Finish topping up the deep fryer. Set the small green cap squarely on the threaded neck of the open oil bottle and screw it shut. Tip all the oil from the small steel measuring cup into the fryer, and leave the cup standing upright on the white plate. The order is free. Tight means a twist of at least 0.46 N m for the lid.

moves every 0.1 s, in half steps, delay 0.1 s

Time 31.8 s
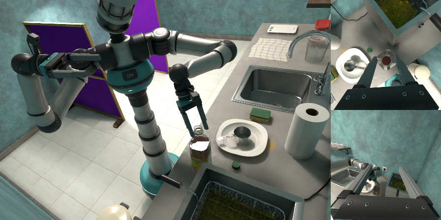C540 R434567388598508480480502402080e356626404 L504652389520590462412500453052e542607456

L502456504
L522436500502500501500
L544428491506500502504
L568454481511502505500
L583492474516504508505
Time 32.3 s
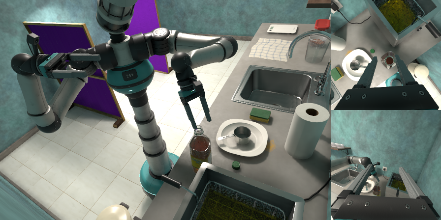C540 R434567388598508480480502402080e356626404 L510638388519592465412500453056e543601458

L585532473518504509500
L582564478516502508500
L571588487516502508500
L560600497517504507505
L547608505517504507500
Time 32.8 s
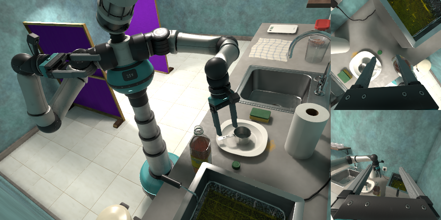C540 R434567388598508480480502402080e356626404 L531652383509598480410500456062e543606459

L538612511517502507500
L528614519516502506500
L520612523513502506500
L512604522511502505500
L507592519509502504500
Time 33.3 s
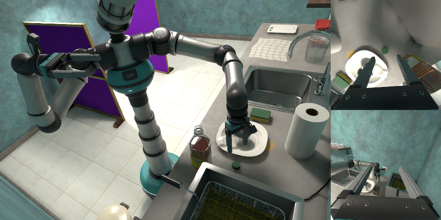C540 R434567388598508480480502402080e356626404 L540683387502600495409500458063e540616457

L501570513506502502500
L500548507504500501500
L501528503502500501500
L500514500
hold
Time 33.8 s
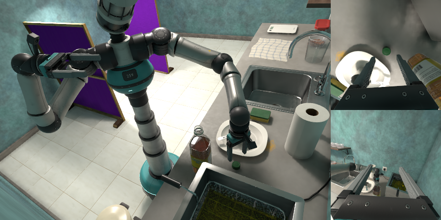C540 R434567388598508480480502402080e356626404 L540697390500600500409500459063e538620455

hold
hold
L500500500
L500506500
L499522502
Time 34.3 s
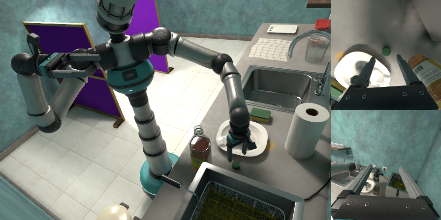C540 R434567388598508480480502402080e356626404 L540698389500600500409500459063e538621455

L497538501500502500494
L498550499
L498554499500500500491
L497548501
L499538502
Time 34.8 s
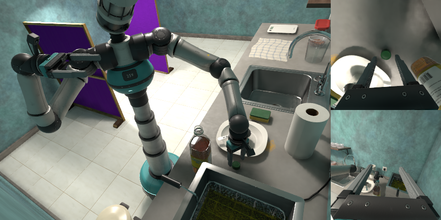C540 R434567388598508480480502402080e356626404 L540709389500600500409500460054e534626453

L502526501
L500516500
hold
hold
L500500500500500500460
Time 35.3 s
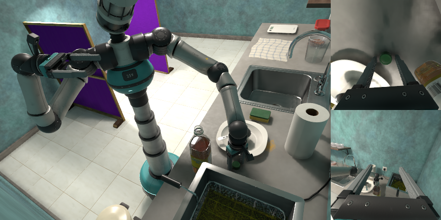C540 R434567388598508480480502402080e356626404 L539714390500600500409500460054e533628452

L500500500500500500460
L500500500500500500460
L500500500500500500461
hold
hold
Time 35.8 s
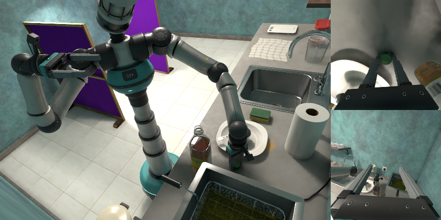C540 R434567388598508480480502402080e356626404 L539714390500600500409500460036e533628452

hold
hold
R523512498500494500500 L500476500
R545528497499488502500 L500448500500498500500
R562552493499486504500 L501424498500490500500e525460512
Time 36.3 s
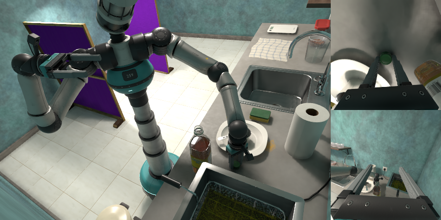C540 R437569388598508483483502401080e359628403 L539711390500600500409500459036e535625453

R568572492501484503500 L497406498502482501500
R566588491499484502500 L493394500502476501500
R564596490499484502500 L493390500500472500500
R561600488499486502500 L490386501500470500500
R558604488499486502500 L486386500502468501500
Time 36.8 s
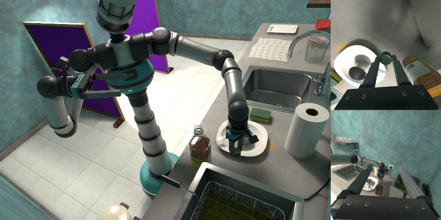C540 R455590386599510498498501400080e369643410 L538684389501600499419500442036e541613457

R554606491499488504500 L482388498502466501500
R552606491499488504500e533542534 L477390499502464501500
R552608491499486502500 L469392499502462501500
R550608493499486502500 L462396499500458500500
R548608493499488504500 L450410500500454500500
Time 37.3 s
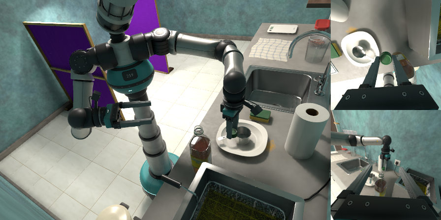C540 R470620384599512511511500401080e378654419 L532653389500600500443500418036e542604455

R547608495499488504500 L440426500502450501500e492458476
R549608499498486503500 L429450498502448501500e493454478
R547606502498484503500 L423474499500450500500e492472480
R542592506499484504500 L423496499500454500500e490494479
R537574510499486502500 L431510499502460501500e489502476
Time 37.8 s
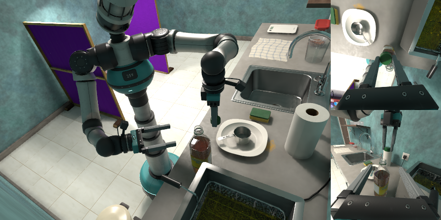C540 R481646384596514524524500403080e386657421 L516639390501600500481500402036e540596450

R532554507499492502500 L445516499502470501500
R525536502 L463516502500478500500
R516518501 L480510501499488502500
R509506501 L490504501499494502500
hold
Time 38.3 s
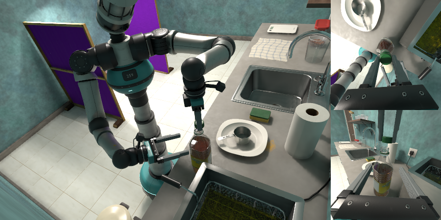C540 R489660386594515530531500405080e393657421 L503642390500600500506500400036e537597446

R501500498 L498500499
hold
hold
R508502506 L499502502
R518506512 L498504503
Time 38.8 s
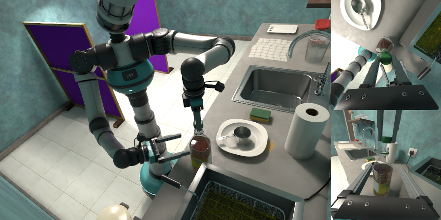C540 R490660385594516530530500405080e394657421 L503642390500600500507500400036e537598446

R528510519 L499506504
R536510522 L499508504
R543510522 L498510503
R547512519 L499508502
R545510516 L500504500
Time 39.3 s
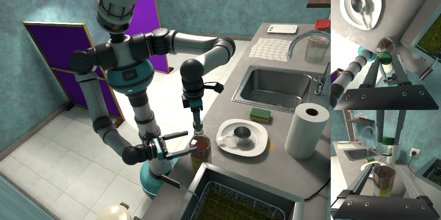C540 R499662391594516530530500405080e400657423 L502644391500600500507500400036e538599446

R537506513 L500502500
R528504509 L500502500
R520502506500502500494
R512502503
R508502503
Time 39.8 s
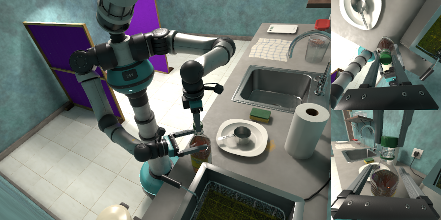C540 R507663393594515530530500405080e404657424 L502645391500600500507500400036e538599447

hold
hold
hold
R500500500500500500492
R500500500500500500492
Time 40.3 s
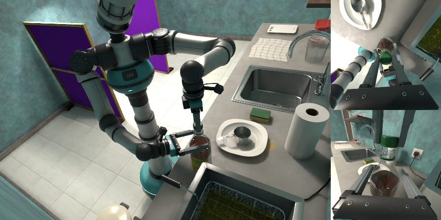C540 R508664394594515529530500405071e404657424 L502645391500600500507500400036e538599447

R500500500500500500492
R500500500500500500492
hold
hold
R500500500500500500492
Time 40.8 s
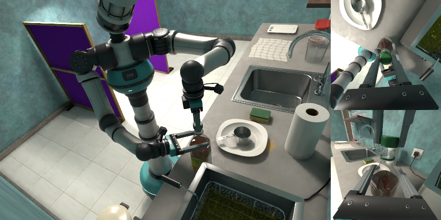C540 R508664394594515529530500405063e404657424 L502645391500600500507500400036e538599447

hold
R500500500500500500492
hold
hold
hold
